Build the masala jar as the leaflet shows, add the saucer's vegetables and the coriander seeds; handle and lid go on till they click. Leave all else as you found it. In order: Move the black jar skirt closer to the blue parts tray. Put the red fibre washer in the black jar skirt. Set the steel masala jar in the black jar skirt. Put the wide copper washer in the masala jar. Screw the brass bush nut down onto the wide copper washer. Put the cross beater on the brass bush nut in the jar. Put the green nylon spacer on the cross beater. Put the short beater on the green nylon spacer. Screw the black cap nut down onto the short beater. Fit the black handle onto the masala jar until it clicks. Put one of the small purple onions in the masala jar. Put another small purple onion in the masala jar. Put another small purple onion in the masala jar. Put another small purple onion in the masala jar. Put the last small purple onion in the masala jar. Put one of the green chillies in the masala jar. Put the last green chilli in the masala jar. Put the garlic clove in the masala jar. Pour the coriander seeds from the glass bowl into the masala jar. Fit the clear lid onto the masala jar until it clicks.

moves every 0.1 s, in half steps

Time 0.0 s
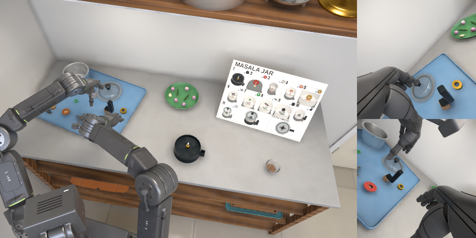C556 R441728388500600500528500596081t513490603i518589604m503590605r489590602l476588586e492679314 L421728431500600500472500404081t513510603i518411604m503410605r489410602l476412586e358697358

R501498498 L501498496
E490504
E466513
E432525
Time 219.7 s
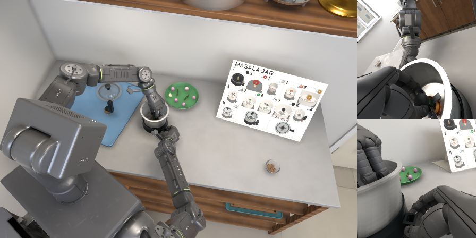C556 R497767410458571557581500559016t513523604i521551606m505552606r492536547l482535543e517725299 L484753425500600501435499576017t515476604i520445606m505447605r492465547l482465543e414679409

hold
hold
hold
hold
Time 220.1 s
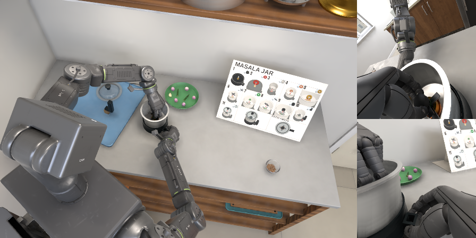C556 R497767410458571557581500559016t513523604i521551606m505552606r492536547l482535543e517725299 L484752424500600500445500584017t513476604i521446605m505447605r491464547l482465543e417680409

L500496496500496500500t500490497i499506498m500505498
L501496497500486500500t501500500i500500501m500501500
L499498498501444502500t500501500i500499500m500499500
L499498498501402502500t500501500i500498500m500498500e417480505
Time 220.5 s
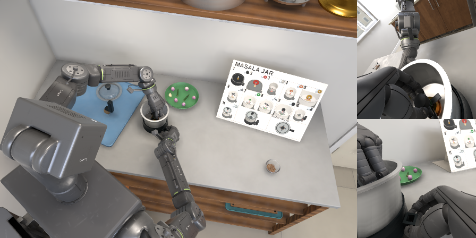C556 R497767410458571557581500559016t513523604i521551606m505552606r492536547l482535543e517725299 L485752424500600500438500579020t513478605i521445606m505446606r491464547l482465543e414679409

L498498496500376500500t500501499i500498499m500498499
Rt504519494m499491495 L498496496501368497500t500502500i500497500m500497500e422450507
L500496496500378496500m500497500
L502494495500398496500
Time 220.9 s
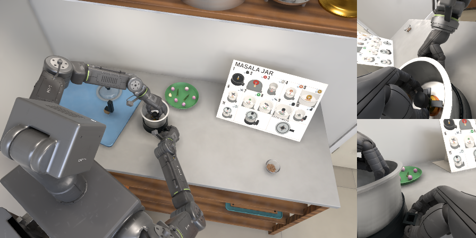C556 R497767410458571557581500559016t513523604i521551606m505552605r492536547l482535543e517725299 L484753425498600501401497515026t512480604i521441606m505442606r491464547l482465543e402672410

L503494492499416494500m500499500e506438508
L502494490498430496500i499500500r500500501l500500502
L502496490498434496500r500501505l500501503
L500498491499416498500t500499500r500500504l501502505
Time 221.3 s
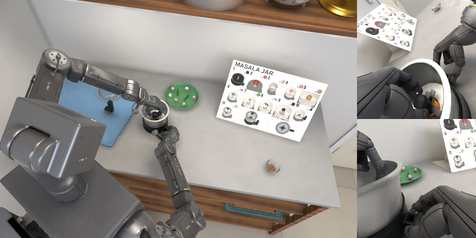C556 R497767410458571557581500559016t513523604i521551606m505552605r492536547l482535543e516725299 L484753424499600499403498475026t512480605i520441606m505442606r491465550l482466545e401666411

L501498497501386497500r500501503l500501503
L502494504504360498500m501500500r500500502l500500502e510572489
L503492505505344497500l500500501
L503492503507368497500i500501499m501501499r500500502l500500501
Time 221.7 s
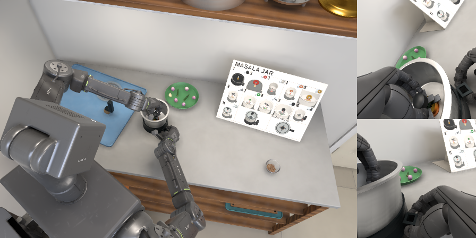C556 R497767410458571557581500559016t513523604i521551606m505552605r492536547l482535543e517725299 L484753424499600498444498417026t512479605i520441606m506441606r491465553l482467548e400676409

L502494499505414497500l500500501
Ll500500501
Lr500500501
Ll501500501
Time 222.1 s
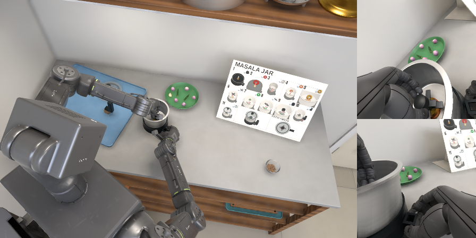C556 R497767410458571557581500559016t513523604i521551606m505552605r492536547l482535543e517725299 L484752424500600500468500405025t512480605i520442605m506442605r491465554l481467549e405681409

hold
Lt500499500i500499501r500501501l501501501
Lt500494500i500503501m499504501
Li500504500m499504500
Lt500499500i500506500m500505500
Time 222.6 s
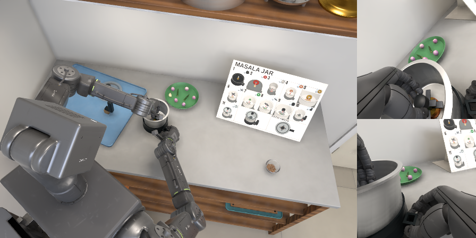C556 R497767410458571557581500559016t513523604i521551606m505552605r492536547l482535543e517725299 L484752424500600500468500405021t512478605i520444606m505444606r491466555l482468550e406681409

Li500507500m500506500
Lt501493498i499502499m500502499
Rt503518494i498491496m500491496 Lt501484496i499505498m500504498r500500498l500499499
L500498496t502476492i498507497m500507496l501500498
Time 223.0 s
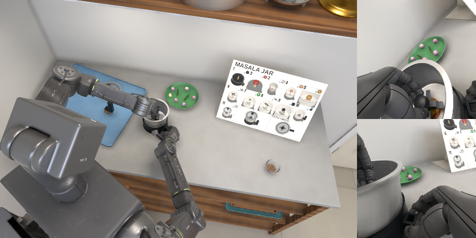C556 R497767410458571557581500559016t513523604i521551606m505552605r492536547l482535543e517725299 L484752424500600500468500405019t512478605i520446605m505446605r491466555l482467550e406681409

Lt502476492i499510497m500509496r500500497
L501498497500530500500l501500498e484484503
L502498499500580500500r500500498l500500498
L501498497500622500500r500500498l500500498
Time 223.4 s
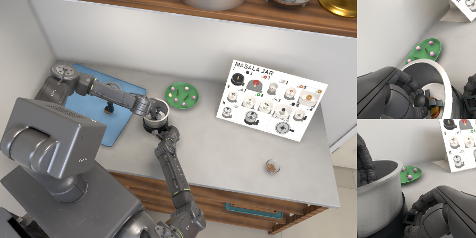C556 R497767410458571557581500559016t513523604i520551605m505552605r492536547l482535543e517725299 L484752424500600500461500408018t512476605i521446605m506446605r492466552l483467548e403679409

L497500495498646501500t503477492m499509496r500500498l500500498e458438508
L497498495499640498500
L498496496500616496500t503479493m499510496r500500498l500499498
L500496500500590496500e529442511
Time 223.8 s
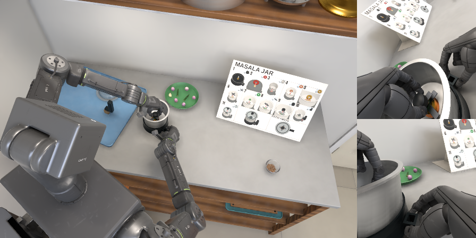C556 R497767410458571557581500559016t513523604i520551605m505552605r492536547l482535543e517725299 L484753424498600499406498465017t511475604i521446606m505445605r492467550l482467545e399669411

L501496502502572495500
L502496504501566497500i497511496m500512496r500499498l500499499
L501496502502578499500
L500496500499598498500
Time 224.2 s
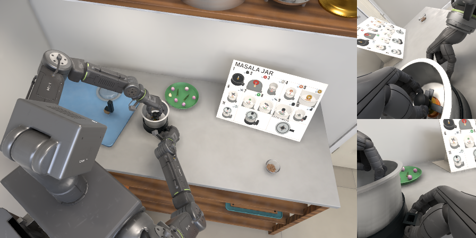C556 R497767410458571557581500559016t513523604i520551605m505552605r492536547l482535543e517725299 L484752424498600500400498504017t515476605i520445606m505446605r492466548l482466544e401668411

L501498497498618496500t500479492i498512496m500509496r500499499l500499499
L500498496497638497500e582558491
L500498496497640497500t498480493i499513496r500499499
L499496494497606497500
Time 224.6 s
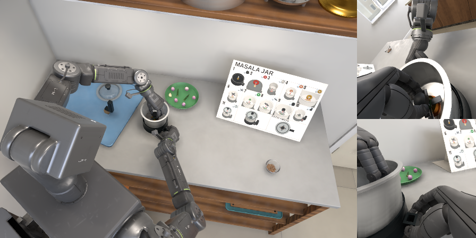C556 R497767410458571557581500559016t513523604i520551605m505552605r492536547l482535543e517725299 L484753425499600501425499566017t515475604i520444606m505446605r492465547l481465543e410678410

L499496494
hold
hold
hold
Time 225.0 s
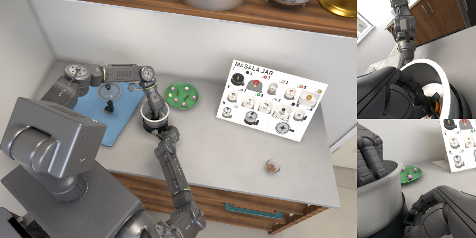C556 R497767410458571557581500559016t513523604i520551605m505552605r492536547l482535543e517725299 L484752425500600500445500583017t513475605i521445605m506446605r492465547l481465543e417680409

hold
L500496496500496500500t500485495i498508497m499507497r500499500
L500496496500486500500t500496499i500502499m500502499r500499500
L498498496500446500500t500501500i500499500m500499500r500501500
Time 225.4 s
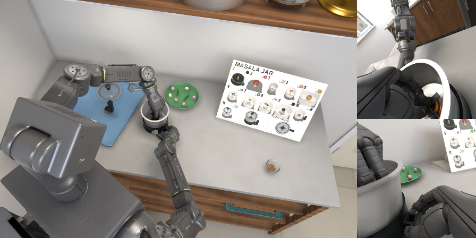C556 R497767410458571557581500559016t513523604i520551605m505552605r492536547l482535543e517725299 L484752424500600500443500582018t513476605i520445605m505445605r492464547l481465543e416680409

L499498498501402502500i500498500m501499500r500501500e417480505
L497496497500376500500t501501500i500498500m500498500
L497496497502368499500t501502500i500498500m500498500e425446508
L500496496501378497500t501503500i500498500m500498500
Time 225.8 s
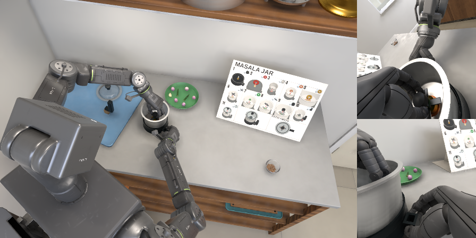C556 R497767410458571557581500559016t513523604i520551605m505552605r492536547l482535543e517725299 L484753425498600501408497539023t513478605i521442605m506442606r492465547l481465543e403675410

L502496495500398496500
L501494493499416494500t500501500e499440507
L499494489497428495500m500501500
L499494489498430496500i500501500r500500501l500502502
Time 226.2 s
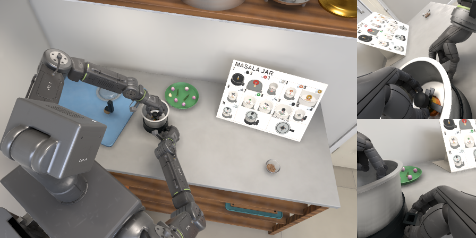C556 R497767410458571557581500559016t513523604i520551605m505552605r492536547l482535543e517725299 L484753425498600500401498488026t513480605i521441605m506441606r492465547l481465543e401665411

L501496493499412498500i499501500r500501505l500501502
L502496499502384499500
L502496504504358498500l500500501
L503494505505344497500m499503499l500500501
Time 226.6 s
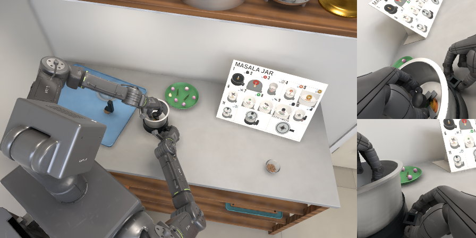C556 R497767410458571557581500559016t513523604i520551605m505552605r492536547l482535543e517725299 L484753423498600498422497438027t513480605i520441606m506440606r492466551l481466545e398674410

L502494504506372495500r500500501e554550493
L500494500505418497500m500501499r500500502l501500501
Ll501500501
Lm500499500l500500501
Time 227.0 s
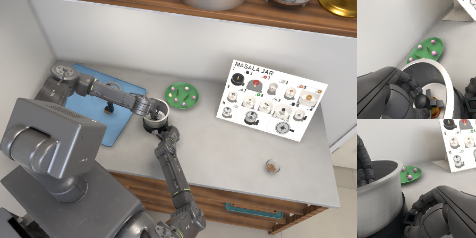C556 R497767410458571557581500559016t513523604i520551605m505552605r492536547l482535543e517725299 L484752424501600499464499407025t513480605i520441606m505443605r492466553l482466546e405680409

Lt499500500r500500502l500500501
Ll500500501
Lt499498500i500502500l501501503
Lt500494500i500506500m500504500
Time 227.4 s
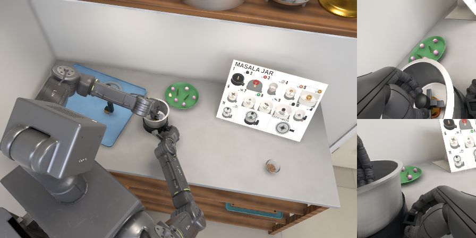C556 R497767410458571557581500559016t513523604i520551605m505552605r492536547l482535543e517725299 L484752424500600500468500405025t512479605i520442606m505442605r492466555l482466548e405681409

hold
Lt500499500i500506500m500504500l500500501
Li500501499m500504500
Lm500504500
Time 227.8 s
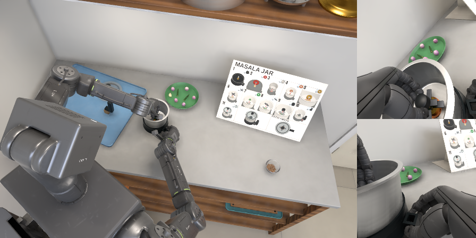C556 R497767410458571557581500559016t513523604i520551605m505552605r492536547l482535543e517725299 L484752424500600500468500405020t512479605i520445606m505447605r492466555l482467550e405680409

Lm500505500
Lt501492498i499505499m500501499
Lt501485496i499509498m500504497r500500498l500500498
Lt502482495i499510498m500506497
L500498496500502500500r500500497l501500498
L501498497500536500500i498510497l501500498
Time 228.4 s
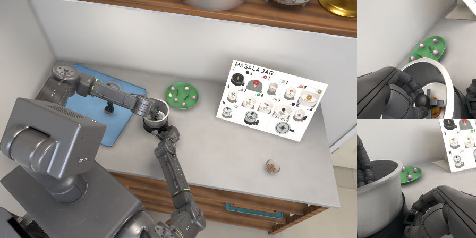C556 R497767410458571557581500559016t513523604i520551605m505552605r492536547l482535543e517725299 L484752424500600500468500405017t512477605i521445606m505448605r492466553l482467548e405681409

L501498497500584500500m500506497r500500498
L500500496500626500500t502483495m500507497r500500498l500500498e443456504
L499500494500646500500t502481494i498511497r500500498l500500498
L499498494499636498500t503479493i498512496m499509496r500500498
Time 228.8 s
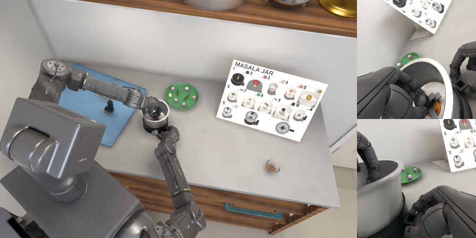C556 R497767410458571557581500559016t513523604i520551605m505552605r492536547l482535543e517725299 L484753424498600499417498444017t511475604i520445606m505446605r492466550l482467545e398675409

L499498494498612496500i498513496r499500498l500500498e522426514
L499498498500586496500m500511495r499500498e532440512
L501498502503572497500l500499499
L501498502503566497500e501524497
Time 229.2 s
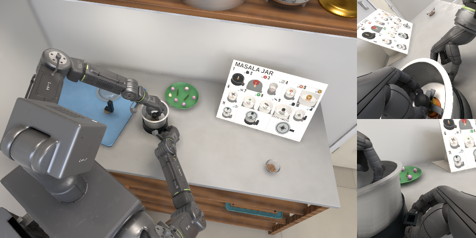C556 R497767410458571557581500559016t512523604i520551605m505552605r492536547l482535543e517725299 L484752424499600500400499491017t512476604i520445606m505447604r491466548l482466544e401666411

L501498502502582499500e495572489
L499498498500606500500m499509497r500499499l500499499
L499498498497630499500
L498498496497648497500
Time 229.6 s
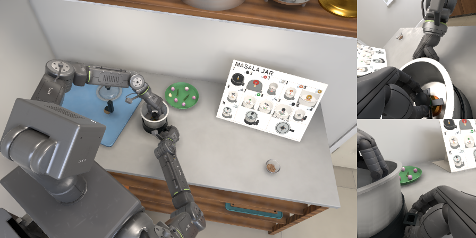C556 R497767410458571557581500559016t512523604i520551605m505552605r492536547l482535543e517725299 L484752425498600501407497537017t514476605i520444606m505448605r491466548l482465543e403676410

L499498494496634495500e609532494
L499498494497594497500t499481493i499515495r500499499
hold
hold
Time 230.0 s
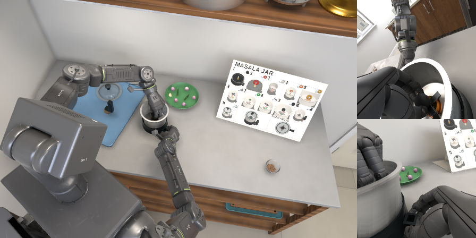C556 R497767410458571557581500559016t513523604i520551605m505552605r492536547l482535543e517725299 L484752424500600500443500582017t512475604i521445606m504448605r492465547l482465543e415680409

hold
hold
hold
L499498498500496500500t501489497i498507498m500505498
L499498498500484500500t500499500i500501500m500501500
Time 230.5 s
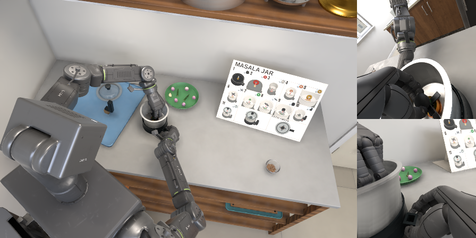C556 R497767410458571557581500559016t513523604i520551605m505552605r492536547l482535543e517725299 L484752424500600500445501583017t512476604i521445606m504447605r492465547l482465543e416680409

L497498499501444502500t500501500i500499500m500499500
L497498499501400502500t500501500i500499500m500498500
L497498497501376502500t500502500i500498500m500498500e403470505
L498496496502368499500t500503500i500498500m500498500
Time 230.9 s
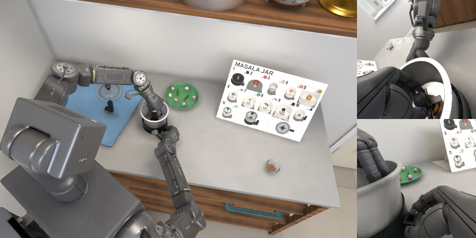C556 R497767410458571557581500559016t513523604i520551605m505552605r492536547l482535543e517725299 L484753425498600501416498555021t511477605i522442606m504445606r492465547l482465543e406678410

L500496496501378497500t500503500i500498500m500498500e453440508
L502494495499394494500i500499499m500499499
L503494492499410494500e492452506
L503494488497420495500m500499500r500500501l500500501
